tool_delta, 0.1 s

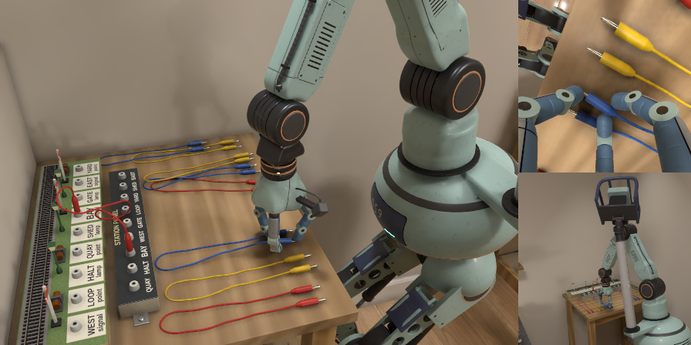R 39 595 678, 4 100 1, -96 4 -28, 30, tips 0 -34 147, 15 8 147, -15 9 147. Base. Camera 612, 0 55 83, 100 0 0

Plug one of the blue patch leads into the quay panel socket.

R500500502500500500499i500500500m500500500 B500500500
